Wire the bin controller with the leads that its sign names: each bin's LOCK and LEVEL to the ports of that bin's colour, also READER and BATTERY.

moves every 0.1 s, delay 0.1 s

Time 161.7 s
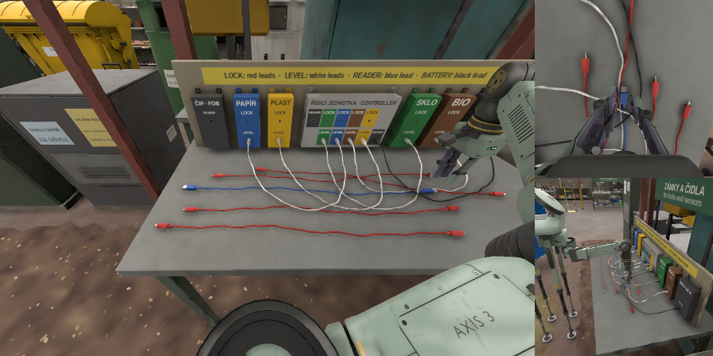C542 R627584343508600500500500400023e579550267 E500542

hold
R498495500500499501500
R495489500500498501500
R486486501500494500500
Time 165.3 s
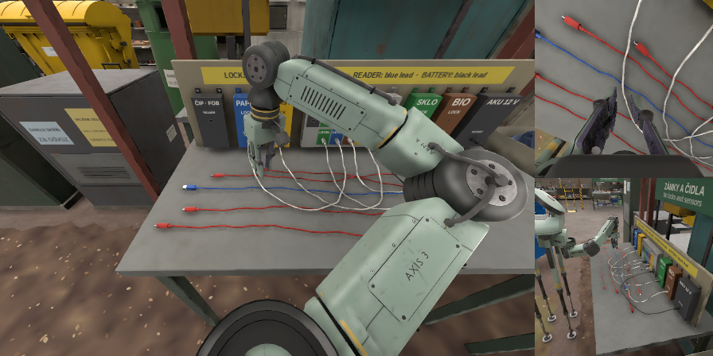C542 R493577348495600506584501554023e566546293 E500542

R460500501500482500500e477499526
R461500501500482500500e476500525
R461499501500482501500e475500524
R461499501501482501500e474500522
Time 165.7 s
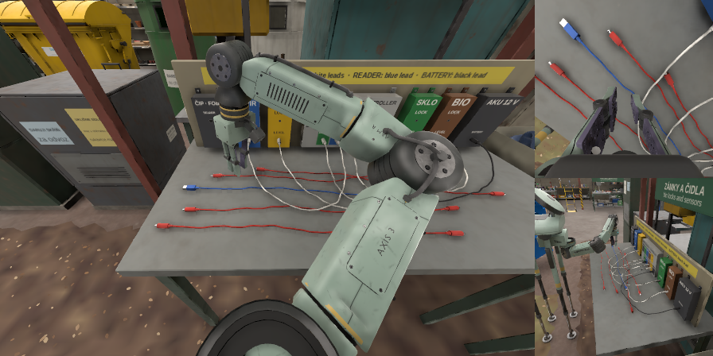C542 R476577349495600504566501575023e556546305 E500542

R460500501501482500500e472500522
R461500501500482500500e471500521
R461499501500482501500e470501520
R461500500500482501500e469501518
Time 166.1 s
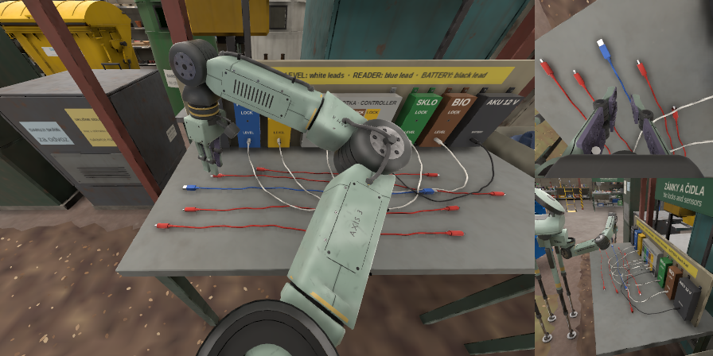C542 R458577350493600502543501590023e543545315 E500542

R461500500500482500500
R462500501501483500500
R464502501501483501500
R473506501500487501500
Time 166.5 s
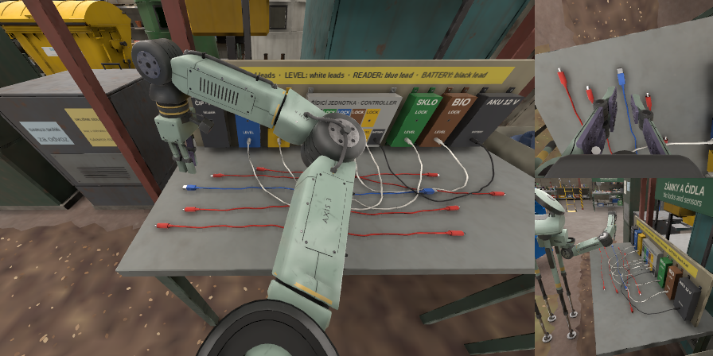C542 R442576350493600501518500598023e528546323 E500542

R481509500500491500500e485503506
R490508500
R497505500
R500503500500500501500
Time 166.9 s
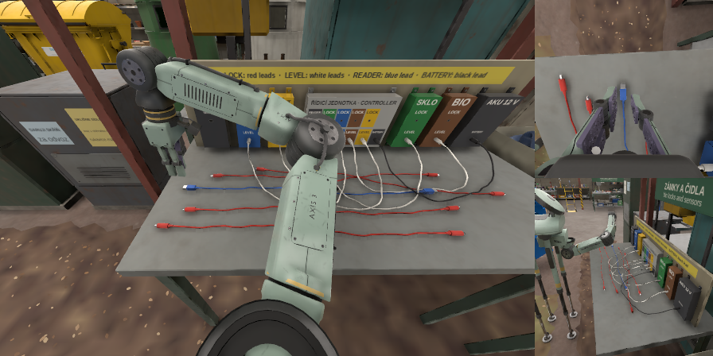C542 R434580351493600500506501600023e521547326 E500542

hold
hold
R504507499501499500500
R509515499
